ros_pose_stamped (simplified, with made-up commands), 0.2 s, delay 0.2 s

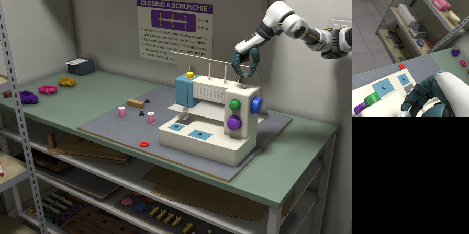R 437 -407 1113, 0 0 -100, 96 -29 0, 14, tips 16 30 124, 24 60 125, 6 58 125, -10 41 59, -21 40 54. Base. Camera 939 845 1570, -18 -89 -42, -98 21 -2
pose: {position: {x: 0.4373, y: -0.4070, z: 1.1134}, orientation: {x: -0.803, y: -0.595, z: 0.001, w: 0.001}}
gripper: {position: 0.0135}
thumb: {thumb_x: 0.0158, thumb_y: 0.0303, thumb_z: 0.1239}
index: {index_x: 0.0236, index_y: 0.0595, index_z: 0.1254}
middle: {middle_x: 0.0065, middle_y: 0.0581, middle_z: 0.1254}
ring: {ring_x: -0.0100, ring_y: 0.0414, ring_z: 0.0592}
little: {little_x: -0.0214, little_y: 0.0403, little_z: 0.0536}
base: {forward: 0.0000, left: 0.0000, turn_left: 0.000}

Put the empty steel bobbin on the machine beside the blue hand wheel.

pose: {position: {x: 0.4392, y: -0.4070, z: 1.0876}, orientation: {x: -0.803, y: -0.596, z: 0.000, w: -0.002}}
gripper: {position: 0.0002}
thumb: {thumb_x: 0.0154, thumb_y: 0.0363, thumb_z: 0.1223}
index: {index_x: 0.0231, index_y: 0.0576, index_z: 0.1246}
middle: {middle_x: 0.0063, middle_y: 0.0544, middle_z: 0.1238}
ring: {ring_x: -0.0105, ring_y: 0.0417, ring_z: 0.0595}
little: {little_x: -0.0207, little_y: 0.0403, little_z: 0.0544}
